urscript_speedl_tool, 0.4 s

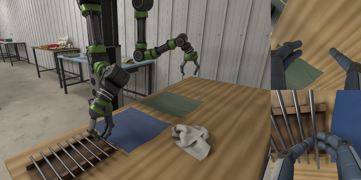R -134 380 543, -7 99 -7, 68 10 72, 3, tips 0 -11 144, 12 10 146, -12 9 146. L 375 297 1166, 0 100 0, 99 0 -15, 60, tips 0 39 146, 12 -38 147, -12 -38 147. Base. Camera 1279, 0 34 94, 100 1 0

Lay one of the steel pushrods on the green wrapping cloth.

speedl(in_tool([-0.023, 0.129, -0.101, -0.08, -0.04, -0.37]), a=5) # right
rq_move(255) # right
set_thumb([0.000, 0.000, 0.000]) # right
set_index([0.000, 0.000, 0.000]) # right
set_middle([0.000, 0.000, 0.000]) # right
speedl(in_tool([0.000, 0.000, 0.000, 0.00, 0.00, 0.00]), a=5) # left
rq_move(134) # left
set_thumb([0.000, 0.000, 0.000]) # left
set_index([0.000, 0.000, 0.000]) # left
set_middle([0.000, 0.000, 0.000]) # left
set_base([0.000, 0.000, 0.000])
